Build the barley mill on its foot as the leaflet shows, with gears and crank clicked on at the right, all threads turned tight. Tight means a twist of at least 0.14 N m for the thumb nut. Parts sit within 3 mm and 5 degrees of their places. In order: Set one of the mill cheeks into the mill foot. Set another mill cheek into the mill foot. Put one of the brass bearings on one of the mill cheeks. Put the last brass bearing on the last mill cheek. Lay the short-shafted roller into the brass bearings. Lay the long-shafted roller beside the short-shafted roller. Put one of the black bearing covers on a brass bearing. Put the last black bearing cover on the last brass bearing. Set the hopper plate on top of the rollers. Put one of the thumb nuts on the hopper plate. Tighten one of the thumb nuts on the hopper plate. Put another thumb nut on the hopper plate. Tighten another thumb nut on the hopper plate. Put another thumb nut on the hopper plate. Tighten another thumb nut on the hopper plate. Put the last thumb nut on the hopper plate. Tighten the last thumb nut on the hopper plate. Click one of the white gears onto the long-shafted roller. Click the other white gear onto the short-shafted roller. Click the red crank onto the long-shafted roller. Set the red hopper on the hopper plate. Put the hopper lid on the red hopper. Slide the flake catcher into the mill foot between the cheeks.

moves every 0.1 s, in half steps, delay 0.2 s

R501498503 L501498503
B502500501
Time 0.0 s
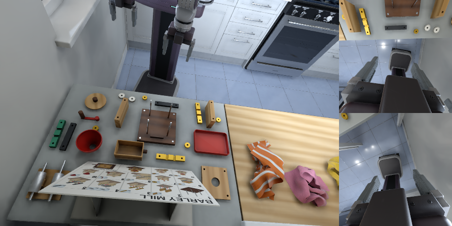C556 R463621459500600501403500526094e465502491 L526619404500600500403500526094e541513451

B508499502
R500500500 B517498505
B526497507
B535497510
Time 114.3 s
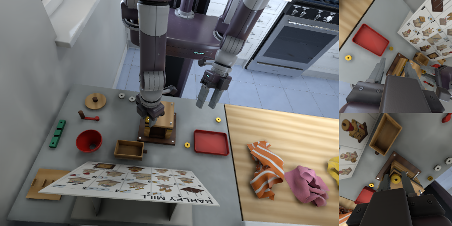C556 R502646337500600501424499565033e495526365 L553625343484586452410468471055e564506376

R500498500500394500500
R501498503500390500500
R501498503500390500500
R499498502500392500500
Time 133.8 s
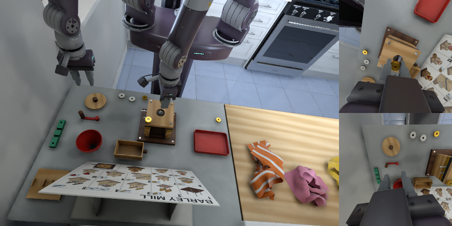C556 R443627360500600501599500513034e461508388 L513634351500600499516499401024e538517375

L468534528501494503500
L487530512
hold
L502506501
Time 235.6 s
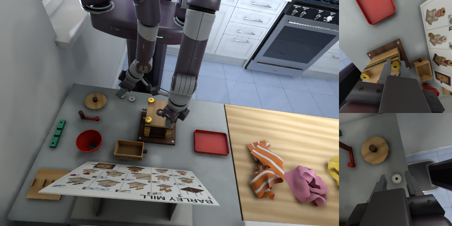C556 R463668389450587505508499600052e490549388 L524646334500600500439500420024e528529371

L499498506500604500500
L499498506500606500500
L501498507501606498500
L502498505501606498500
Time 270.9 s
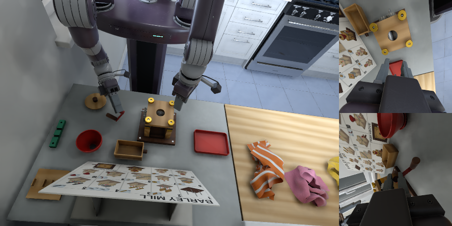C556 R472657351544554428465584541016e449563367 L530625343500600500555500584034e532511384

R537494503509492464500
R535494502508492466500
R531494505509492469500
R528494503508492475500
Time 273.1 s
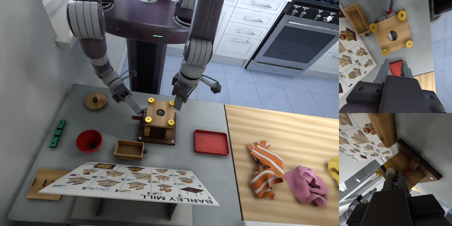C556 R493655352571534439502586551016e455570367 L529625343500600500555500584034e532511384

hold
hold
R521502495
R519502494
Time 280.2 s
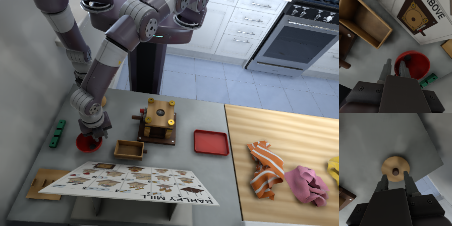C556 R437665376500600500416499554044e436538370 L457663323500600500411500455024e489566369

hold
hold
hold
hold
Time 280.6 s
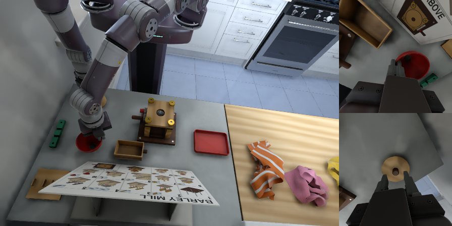C556 R437665376500600500416499554044e436538370 L457663322501600500411501455004e489566369

hold
R501498503500506500500 L505474503500504500500
R501498503500514500500 L512450506500508500500
R501498503500522500500 L534428517500518500500
R504498502500528500500 L556418531500530500500
R504498502500532500500 L572416539500536500500
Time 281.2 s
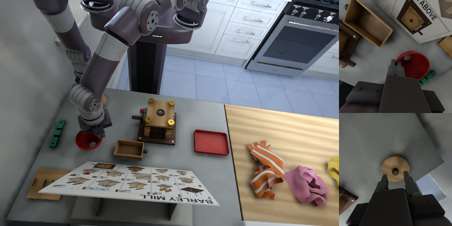C556 R437665376500600501420499560044e436538370 L458657323500600500409500458004e490561370

R504498502500532500500 L579420538501536498500
R501498503500532500500 L583426535501534498500
R501498503500530500500 L587432531501534498500
R502498501500528500500 L596440526503534499500
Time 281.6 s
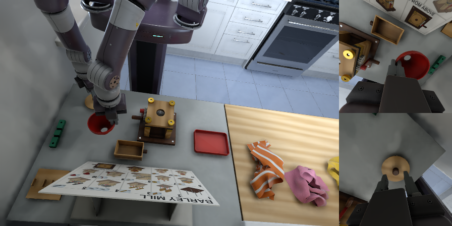C556 R437665376500600501435499576044e436538370 L472640330500600499402500482004e497538374

R502498501500522500500 L600446524503532499500
R502498501499516502500 L604454521501530498500
R501498503499512502500 L606460520501528498500
L611470525501526498500
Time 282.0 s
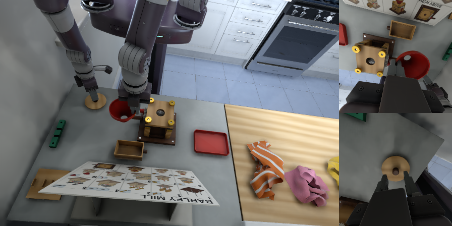C556 R437665376500600501451499587044e436538370 L492628335500600499400500506004e510522379

L609480528500522500500
L600494528500520500500
L586508526501518498500
L556518517501512498500
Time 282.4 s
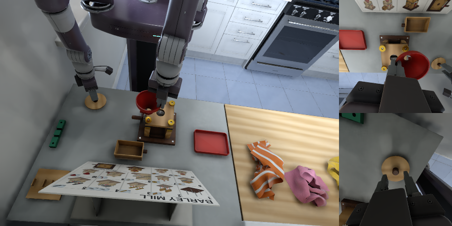C556 R437665376499600501454499589044e437538370 L514623340499600499403499523004e522513383

L529522510501506498500
L509514505
hold
hold
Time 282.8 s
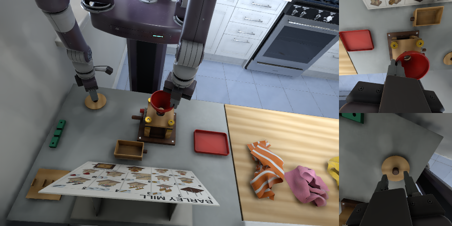C556 R437665376499600501454499589044e437538370 L524627343500600500405500531004e529513383

hold
hold
hold
hold
hold
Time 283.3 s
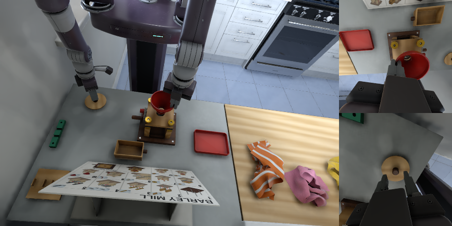C556 R437665376499600501454499589044e437538370 L524627343500600500405500531004e529513383

hold
R499500502 L498498504
hold
R499498502
R499498502
hold
L500500500
L500512500
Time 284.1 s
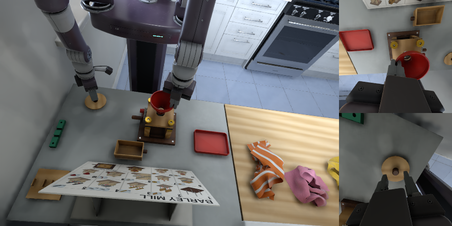C556 R437665376499600501454499589044e436538370 L524628343500600500405500531004e529513383

L501522503
L501528503
L501522503
L501512503
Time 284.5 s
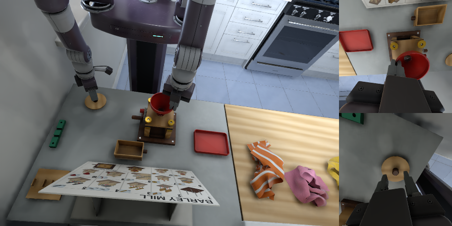C556 R437665376499600501454499589044e436538370 L524631343500600500405500531004e528515382

hold
hold
L499500502500500500516
hold
hold
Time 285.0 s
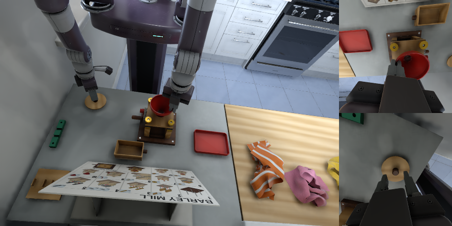C556 R437665376499600501454499589044e436538370 L524634343500600500405500531004e528517380

hold
hold
hold
R501514503e499500502 Le499496493
R501530503499500497500
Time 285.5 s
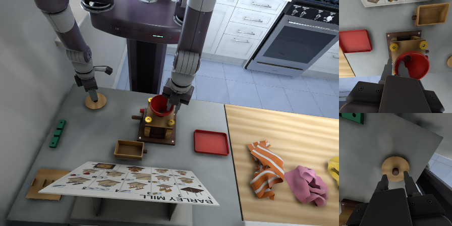C556 R437665376499600501454499589044e436538370 L524634343500600500405500531020e528517380

R502536501
R502534501
R501528503
R501522503
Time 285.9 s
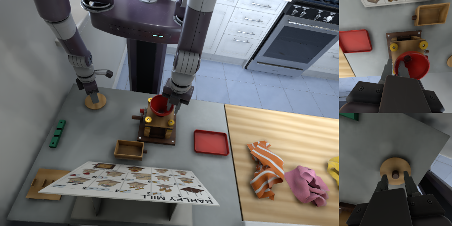C556 R437671377500600501454499589044e436543369 L524634343500600500405500531020e528517379

R499512502
hold
hold
R501498503500500500460
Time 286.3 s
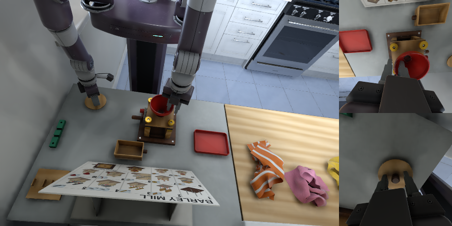C556 R437675377500600501454500589044e436548368 L524634343500600500405500531020e528517379

R501498503500500500460
R502498501500500500460
R500498500500500500490
R499498502500500500490
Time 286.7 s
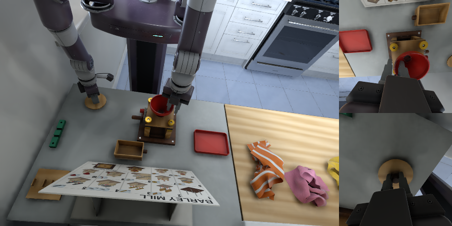C556 R437675377500600501454500589020e436548368 L524634343500600500405500531020e528517379

R501498503500500500490
R501498503
hold
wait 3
R502476501500498500500 L503478504500502500500
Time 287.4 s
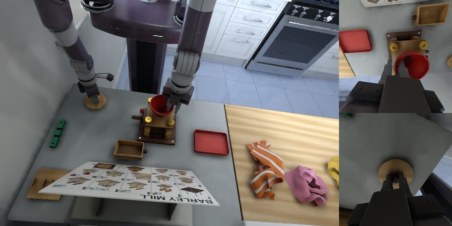C556 R437675377500600501454499589020e436548368 L524634343500600500405500531020e528517379

R507452499500494500500 L512462504500506500500
R527432491499484502500 L542462510500518500500
R548422484500474500500 L575472516500528500500
R563418478500470500500 L594484518500532500500
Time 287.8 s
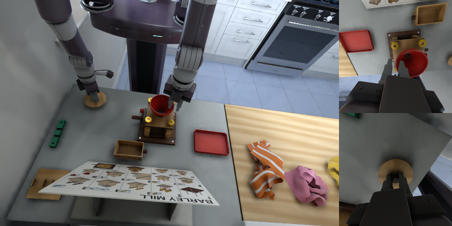C556 R438669376500600501451500587020e436543369 L526629343500600500406500534020e529514381

R569420474500468500500 L598490518500532500500
R570424473500468500500 L598492518500532500500
R572426474501468498500 L597492520499534497500
R574428473500468500500 L596492519499534497500
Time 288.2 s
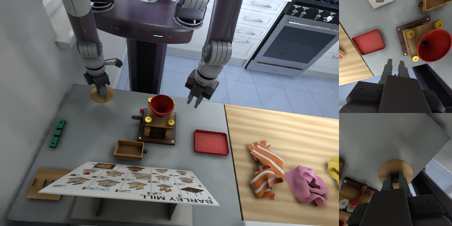C556 R451652372500600500433500574020e448527376 L545626347499600500416499554020e539511385

R579432473500468500500 L594494518499532497500
R581436469500468500500 L584494516501528498500
R582442470501470498500 L567494514501522498500
R586444467501468498500 L550496512499518497500
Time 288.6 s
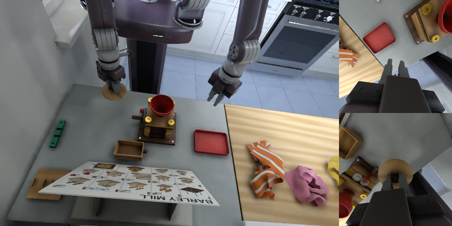C556 R467638366499600500418499557020e458515385 L565625351499600499431500572020e550510388

R586448467501468498500 L534498508499512497500
R591454467501468498500 L518498505501508498500
R593462467500468500500
R594470465498470499500
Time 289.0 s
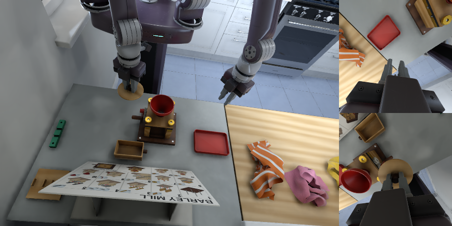C556 R485627359499600501407499537020e465511391 L575624352500600499440500580020e556510389

R592478464499470497500
R586490467499472497500
R574502473501476498500
R547512483498482499500
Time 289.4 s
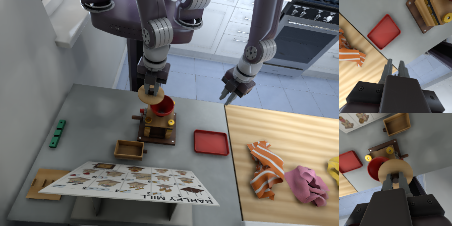C556 R505621352499600501401499516020e474514391 L575624352500600500441500580020e557510389

R522518493498490499500
R504514500 L498496504
hold
hold
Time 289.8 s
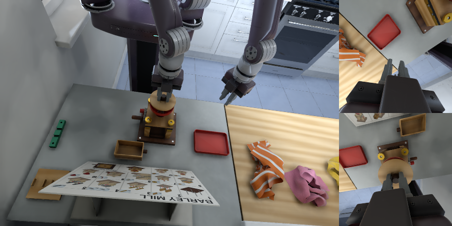C556 R514624348499600501400499505020e480520389 L575624352500600500441500580020e557510389

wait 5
L496498503
hold
R497498501 L496496503
hold
L497498501
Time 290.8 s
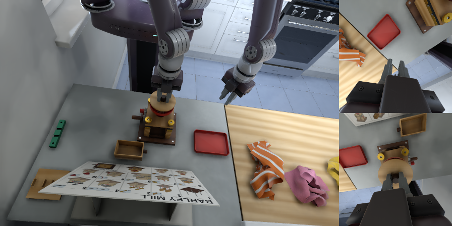C556 R514625348499600501400499505020e481521388 L575624353500600500441500580020e557510389

hold
R498500504
R498508504
R498518504501500498500
R498524504
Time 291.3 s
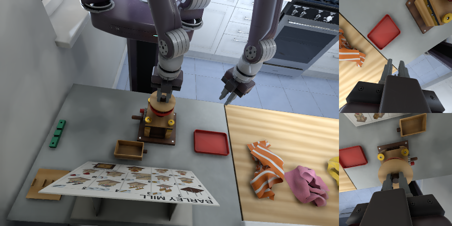C556 R513625348499600501400499505020e480521388 L575624352500600500441500580020e556510389

R498522504
R498512504
hold
hold
